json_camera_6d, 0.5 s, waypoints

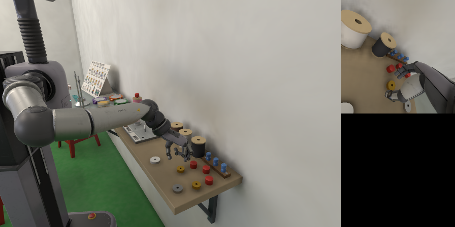R 26 152 719, 0 93 38, 99 4 -11, 41, tips 12 12 105, 20 66 105, 5 66 105, -8 34 55. Base. Camera 462, -1 -93 -38
{"arm": {"position": [0.026, 0.152, 0.719], "rotation": [0.118, -0.377, 0.919, 0.993, 0.044, -0.109], "gripper": 0.041, "thumb": [0.012, 0.012, 0.105], "index": [0.020, 0.066, 0.105], "middle": [0.005, 0.066, 0.105], "ring": [-0.008, 0.034, 0.055]}, "base": [0.000, 0.000, 0.000]}

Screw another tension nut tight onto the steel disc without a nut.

{"arm": {"position": [0.034, 0.173, 0.710], "rotation": [0.132, -0.372, 0.919, 0.991, 0.047, -0.123], "gripper": 0.042, "thumb": [0.012, 0.012, 0.105], "index": [0.020, 0.066, 0.105], "middle": [0.005, 0.066, 0.105], "ring": [-0.008, 0.034, 0.055]}, "base": [0.000, 0.000, 0.000]}
